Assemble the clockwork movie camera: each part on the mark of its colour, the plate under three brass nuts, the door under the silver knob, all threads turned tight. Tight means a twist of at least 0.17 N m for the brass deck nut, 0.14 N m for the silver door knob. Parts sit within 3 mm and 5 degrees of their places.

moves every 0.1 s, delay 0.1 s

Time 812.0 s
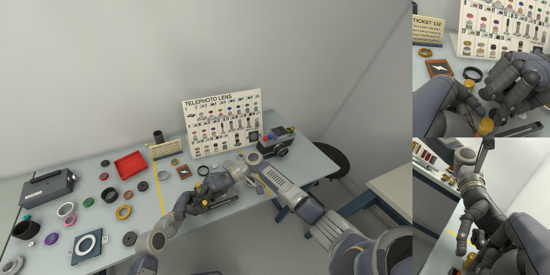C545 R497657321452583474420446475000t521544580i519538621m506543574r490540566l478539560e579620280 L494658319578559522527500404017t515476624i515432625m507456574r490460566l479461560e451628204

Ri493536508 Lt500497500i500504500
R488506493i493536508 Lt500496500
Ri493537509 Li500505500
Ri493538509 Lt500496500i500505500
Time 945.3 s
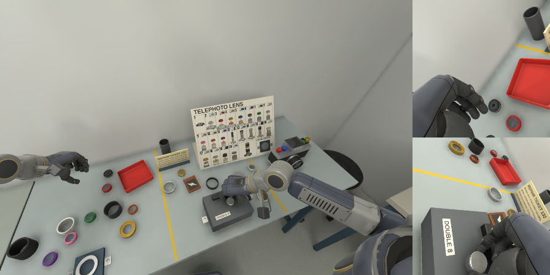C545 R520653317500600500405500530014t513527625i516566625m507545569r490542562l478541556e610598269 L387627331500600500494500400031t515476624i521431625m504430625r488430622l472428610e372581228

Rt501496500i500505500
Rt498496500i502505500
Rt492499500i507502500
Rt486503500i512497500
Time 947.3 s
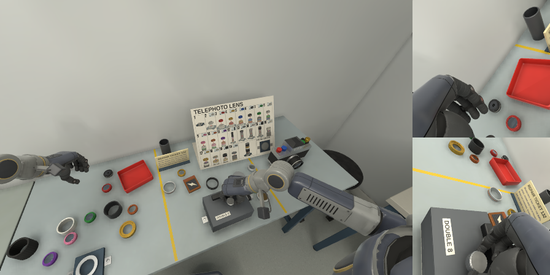C545 R520653317500600500405500530013t514528625i515566625m507545569r490542562l478541556e610598268 L387627331500600500494500400031t515476624i521431625m504430625r488430622l472428610e372581228

Rt500495499i500505500
Rt496497500i505503500
Rt489501500i511499500
Rt485506500i515494500
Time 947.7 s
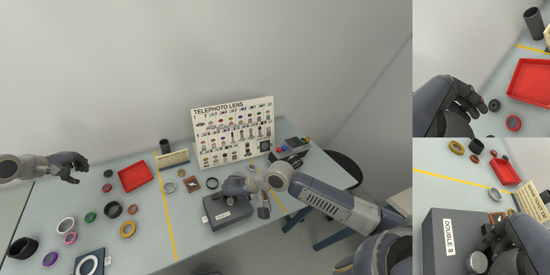C545 R520652317500600500405500530020t510523624i520571625m507545569r490542562l478541556e610598269 L387627331500600500494500400031t515476624i521431625m504430625r488430622l472428610e372581228

Rt486509500i513492500
Rt494510500i505491499
Rt504512500i497489498
Rt511514499i493486497
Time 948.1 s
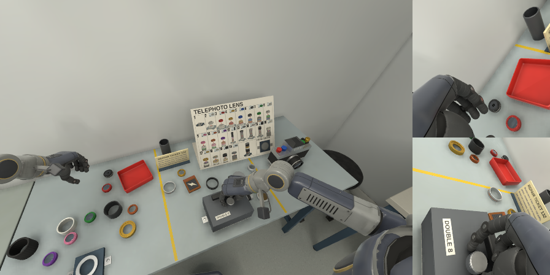C545 R520653317500600500405500530004t498534624i531560624m507545569r490542562l478541556e610598269 L387627331500600500494500400031t515476624i521431625m504430625r488430622l472428610e372581228

Rt513509499i494490497
Ri494490497
Ri493491496
Rt512509498
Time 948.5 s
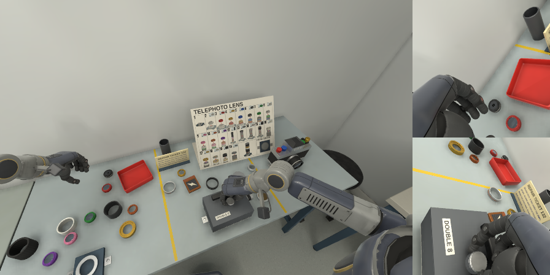C545 R520652317500600500405500530006t502532624i528561625m507545569r490542562l478541556e610598269 L387627331500600500494500400031t515476624i521431625m504430625r488430622l472428610e372581228

Rt513510497i493490495
Rt514511497i493490496
Rt514512496i493489496
Rt513513496i495488496
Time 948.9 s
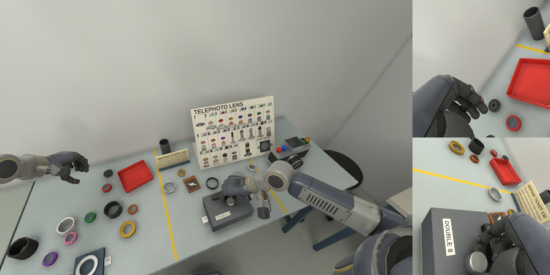C545 R520653317500600500405500530011t507529625i522564625m507545569r490542562l478541556e610598269 L387627331500600500494500400031t515476624i521431625m504430625r488430622l472428610e372581228

Ri496487496
Rt504500500i496501500
Rt502498500i498503500
Rt501496500i500505500
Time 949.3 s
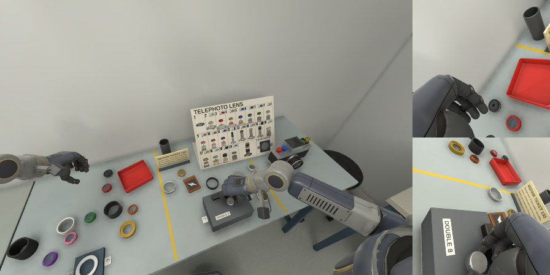C545 R520653317500600500405500530015t514526625i515567625m507545569r490542562l478541556e610598269 L387627331500600500494500400031t515476624i521431625m504430625r488430622l472428610e372581228

Rt498497499i503503499
Rt492500499i509501499
Rt486504500i514496500
Rt484508500i514493500
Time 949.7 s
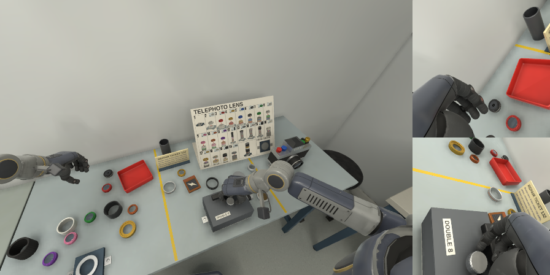C545 R520653317500600500405500530018t507524624i524570625m507545569r490542562l478541556e610598269 L387627331500600500494500400031t515476624i521431625m504430625r488430622l472428610e372581228

Rt490509500i508492500
Rt500511499i500490499
Rt509513499i494487497
Rt512513498i493486496
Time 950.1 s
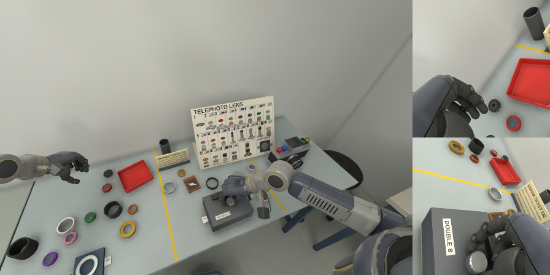C545 R521653317500600500405500530003t499534624i530560625m507545569r490542562l478541556e610598269 L387627331500600500494500400031t515476624i521431625m504430625r488430622l472428610e372581228

Rt512508500i494490497
Rt513508499i494491497
Ri493491496
Rt513509498i493491496
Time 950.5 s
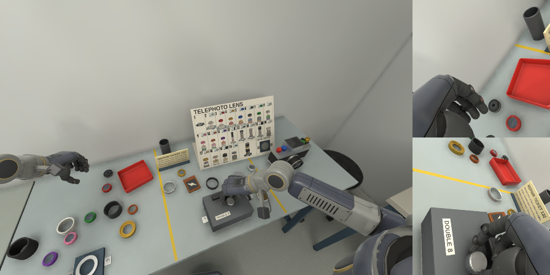C545 R520652318500600500405500530006t502532625i527561625m507545569r490542562l478541556e610598269 L387627331500600500494500400031t515476624i521431625m504430625r488430622l472428610e372581228

Rt513510497i493490496
Rt513511496i493489496
Rt513513496i494488496
Ri495488496
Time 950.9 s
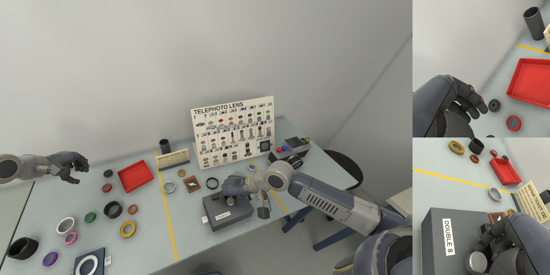C545 R520653317500600500405500530012t510528625i519565625m507545569r490542562l478541556e610598269 L387627331500600500494500400031t515476624i521431625m504430625r488430622l472428610e372581228

Rt509515496
Rt502499499i498502499
Rt501496499i500505500
Rt499496499i501505500
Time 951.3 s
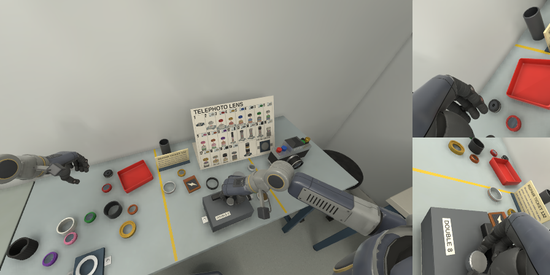C545 R520653317500600500405500530016t514526624i515568625m507545569r490542562l478541556e610598268 L387627331500600500494500400031t515476624i521431625m504430625r488430622l472428610e372581228

Rt494498500i506502500
Rt488502500i512498500
Rt485506500i515494500
Rt488509500i511492500
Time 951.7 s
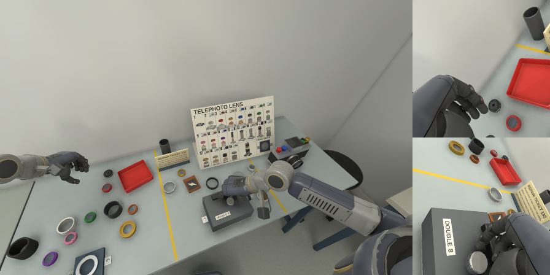C545 R520653317500600500405500530016t503526624i527568625m507545569r490542562l478541556e610598269 L387627331500600500494500400031t515476624i521431625m504430625r488430622l472428610e372581228

Rt496510500i503491499
Rt505512500i496488498
Rt511514498i493486496
Rt513509499i494490497
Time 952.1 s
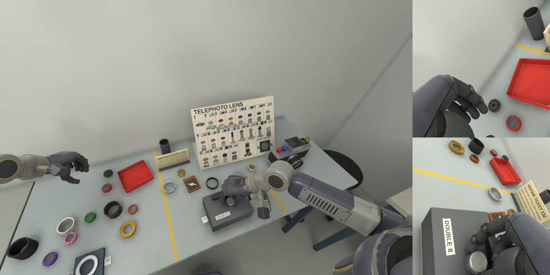C545 R520653318500600500405500530003t499534624i530560625m507545569r490542562l478541556e610598269 L387627331500600500494500400031t515476624i521431625m504430625r488430622l472428610e372581228

hold
Rt512508499i493491497
Rt512509498i493490496
Rt513510497i493490495
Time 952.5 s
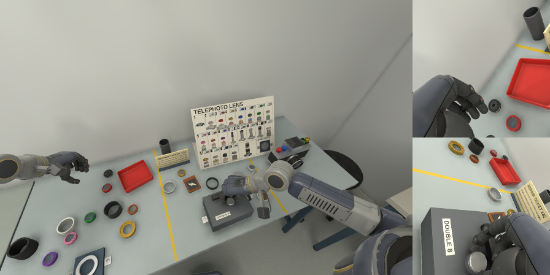C545 R520652317500600500405500530007t502531625i526562626m507545569r490542562l478541556e610598269 L387627331500600500494500400031t515476624i521431625m504430625r488430622l472428610e372581228

Rt514511496i494490495
Rt514512496i494489496
Ri495488496
Rt510515496i496487496
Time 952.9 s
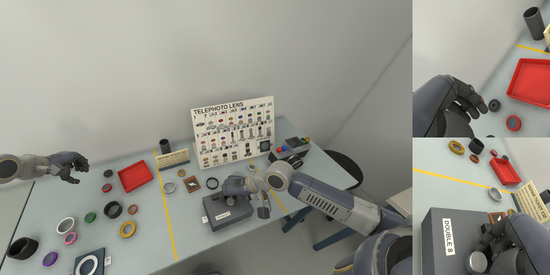C545 R520653317500600500405500530013t511527624i518566625m507545569r490542562l478541556e610598268 L387627331500600500494500400031t515476624i521431625m504430625r488430622l472428610e372581228

Rt504500500i497501500
Rt502497500i498504500
Rt501496500i500505500
Rt497497500i504503500
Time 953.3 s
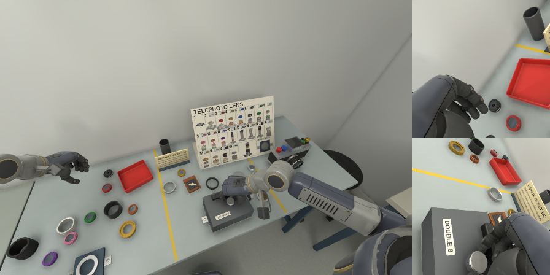C545 R520653317500600500405500530018t514525625i515569625m507545569r490542562l478541556e610598269 L387627331500600500494500400031t515476624i521431625m504430625r488430622l472428610e372581228

Rt490500500i510500500
Rt485505500i514495500
Rt485508500i513492500
Rt493509499i507491499
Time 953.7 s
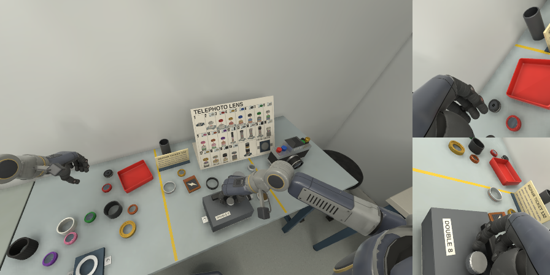C545 R520653317500600500405500530014t500527625i529566625m507545569r490542562l478541556e610598269 L387627331500600500494500400031t515476624i521431625m504430625r488430622l472428610e372581228

Rt503512499i499489498
Rt510514499i494487497
Rt511513498i493487496
R500500499t512508499i494491497
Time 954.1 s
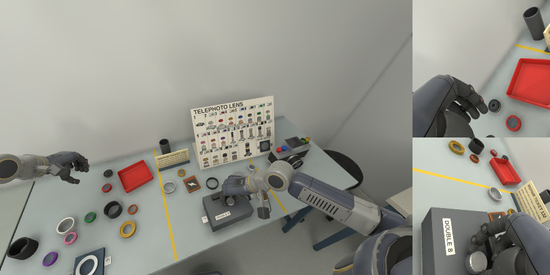C545 R520653317500600500405500530003t500534624i530559625m507545569r490542562l478541556e610598269 L387627331500600500494500400031t515476624i521431625m504430625r488430622l472428610e372581228

Rt512508499i493491497
Rt513508498i493491496
Rt513510498i493491496
Rt513511497i493490496
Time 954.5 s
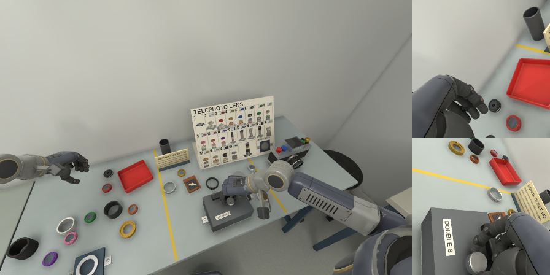C545 R520653318500600500405500530008t503531625i526561625m507545569r490542562l478541556e610598269 L387627331500600500494500400031t515476624i521431625m504430625r488430622l472428610e372581228

Rt513512496i493490496
Rt512514496i494489496
Rt510515495
Rt508515495
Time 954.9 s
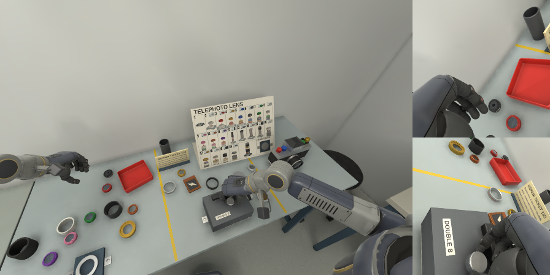C545 R520653318500600500405500530013t512527625i517565625m507545569r490542562l478541556e610598269 L387627331500600500494500400031t515476624i521431625m504430625r488430622l472428610e372581228

Rt502498499i498503500
Rt501496500i499506500
Rt498496500i501505500
Rt493499500i507502500
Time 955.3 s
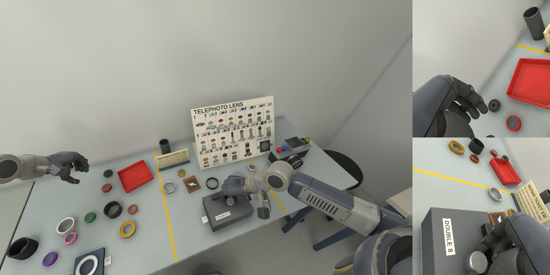C545 R520653317500600500405500530018t515525624i515569625m507545569r490542562l478541556e610598269 L387627331500600500494500400031t515476624i521431625m504430625r488430622l472428610e372581228

Rt486503500i513497500
Rt484507500i514493500
Rt489509500i510492500
Rt499510500i502491499
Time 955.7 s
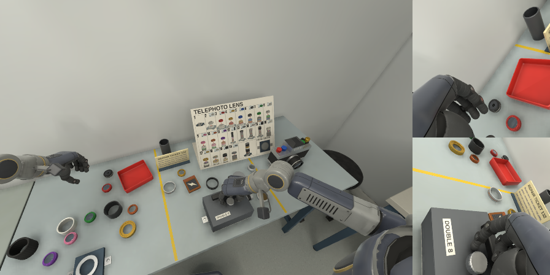C545 R520653317500600500405500530011t498529625i531565625m507545569r490542562l478541556e610598269 L387627331500600500494500400031t515476624i521431625m504430625r488430622l472428610e372581228

Rt507513499i495488497
Rt511514498i492486496
Rt512509499i494490497
Rt512508499
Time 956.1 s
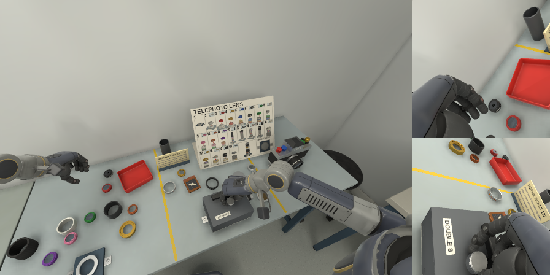C545 R520653318500600500405500530004t500534624i529560625m507545569r490542562l478541556e610598269 L387627331500600500494500400031t515476624i521431625m504430625r488430622l472428610e372581228

Rt512508498i494491496
Rt513509498
Rt513510497i493491496
Rt513512497i493490496
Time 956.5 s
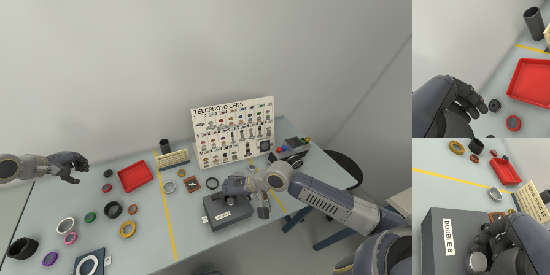C545 R520653317500600500405500530008t504530624i526562625m507545569r490542562l478541556e610598269 L387627331500600500494500400031t515476624i521431625m504430625r488430622l472428610e372581228

Rt513513496i493489496
Rt512514496i495488496
Ri497487496
Rt504500499i497502500
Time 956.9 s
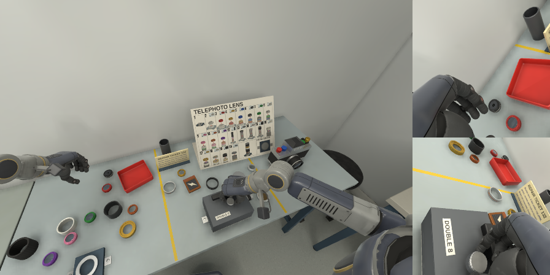C545 R520653317500600500405500530013t512527625i517565625m507545569r490542562l478541556e610598269 L387627331500600500494500400031t515476624i521431625m504430625r488430622l472428610e372581228

Rt502497499i499505500
Rt500496499i500505500
Rt496498500i505503500
Rt489501500i511499500
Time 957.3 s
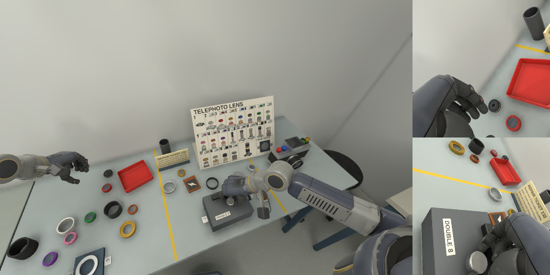C545 R520653317500600500405500530019t514524624i515570625m507545569r490542562l478541556e610598269 L387627331500600500494500400031t515476624i521431625m504430625r488430622l472428610e372581228

Rt485506500i515494500
Rt486508500i513492500
Rt494509500i505491499
Rt504512500i497489498
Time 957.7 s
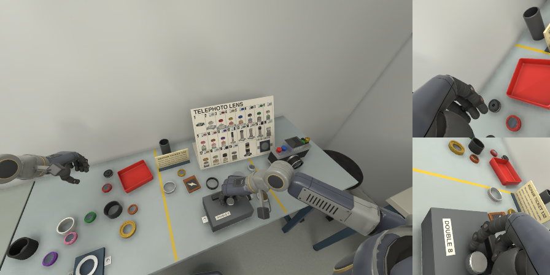C545 R520653318500600500405500530009t497530624i532563625m507545569r490542562l478541556e610598269 L387627331500600500494500400031t515476624i521431625m504430625r488430622l472428610e372581228

Rt511514498i493486496
Rt513509499i494490497
Ri494491497
Rt512508499i493491496
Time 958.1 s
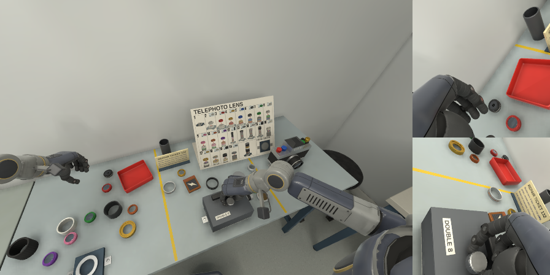C545 R520653318500600500405500530005t501533624i529560625m507545569r490542562l478541556e610598269 L387627331500600500494500400031t515476624i521431625m504430625r488430622l472428610e372581228

Rt512509498i493491496
Rt513510497i493490496
Rt513511497i493490496
Rt513513496i494489496
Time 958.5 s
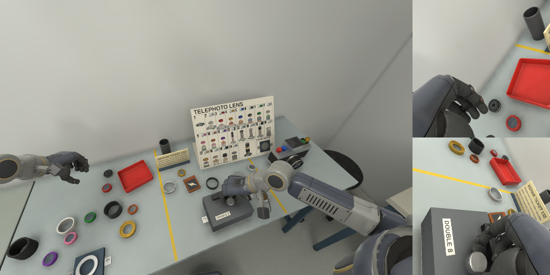C545 R520653318500600500405500530011t507529625i522564625m507545569r490542562l478541556e610598269 L387627331500600500494500400031t515476624i521431625m504430625r488430622l472428610e372581228

Ri495488496
Rt510515495i497487496
Rt504500499i497501499
Rt502497500i499504500
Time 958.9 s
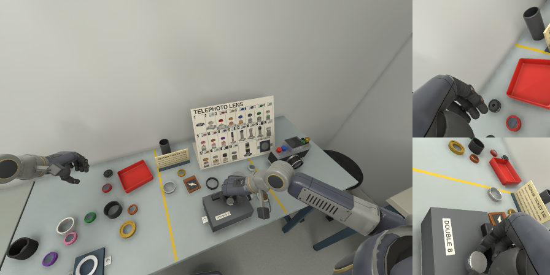C545 R520653318500600500405500530014t514527624i515566625m507545569r490542562l478541556e610598268 L387627331500600500494500400031t515476624i521431625m504430625r488430622l472428610e372581228

Rt500496500i499505500
Rt498497500i502503500
Rt491500500i508501500
Rt486504500i514496500
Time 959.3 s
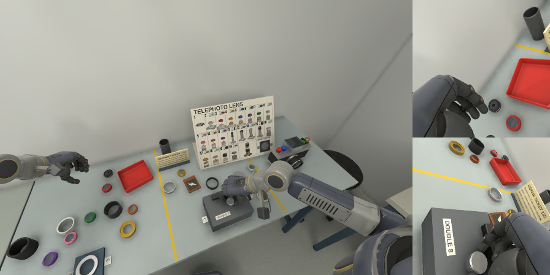C545 R520653317500600500405500530019t512523624i518570625m507545569r490542562l478541556e610598269 L387627331500600501494500400031t515476624i521431625m504430625r488430622l472428610e372581228

Rt485508500i515493500
Rt491509500i509492500
R501500499t500511499i500490498
Rt509513499i494487497
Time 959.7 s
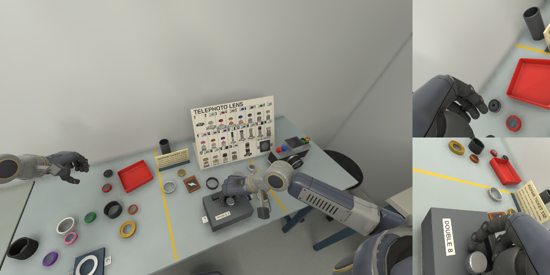C545 R520653318500600500405500530008t497531625i532563625m507545569r490542562l478541556e610598269 L387627331500600500494500400031t515476624i521431625m504430625r488430622l472428610e372581228

Rt511513498i492486496
Rt512508499i494490497
Rt512508499i494491497
Rt513508498i494491496
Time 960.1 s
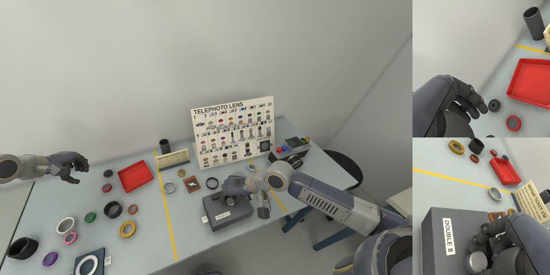C545 R520653318500600500405500530005t501533624i528560625m507545569r490542562l478541556e610598269 L387627331500600500494500400031t515476624i521431625m504430625r488430622l472428610e372581228

Rt513509498i493491496
Rt513510497i493490496
Rt513512496i493490495
Rt513513496i494489496
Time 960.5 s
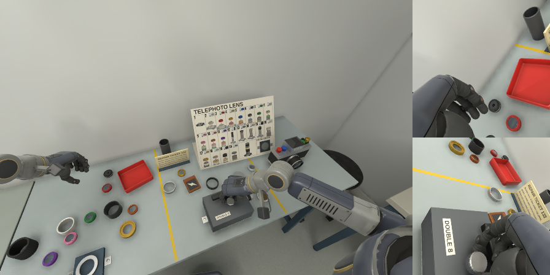C545 R520653317500600500405500530011t507529624i522564625m507545569r490542562l478541556e610598269 L387627331500600500494500400031t515476624i521431625m504430625r488430622l472428610e372581228

Rt512514496i495488496
hold
Rt504499500i498502500
Rt501496499i499505500
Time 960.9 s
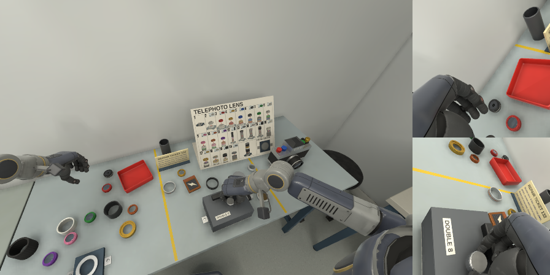C545 R520653318500600500405500530013t514527625i515566625m507545569r490542562l478541556e610598269 L387627331500600500494500400031t515476624i521431625m504430625r488430622l472428610e372581228

Rt500496499i501504500
Rt494498500i505502500
Rt488502500i512498500
Rt484507500i515494500
